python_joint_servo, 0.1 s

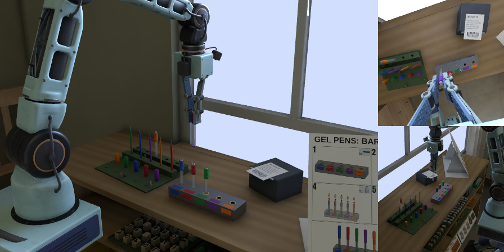R joints 11 14 -3 97 1 69 -10, 477 -112 244, 0 1 -100, -10 -100 -1, 12. Torso joints 283. Camera -509 -759 644, 78 52 -34, 56 -83 -1
arm.servo_j([0.200, 0.249, -0.058, 1.693, 0.023, 1.198, -0.167])
arm.gripper.move(0.012)
torso.move(0.283)

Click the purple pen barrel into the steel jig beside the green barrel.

arm.servo_j([0.281, 0.237, -0.095, 1.722, 0.023, 1.180, -0.299])
arm.gripper.move(0.000)
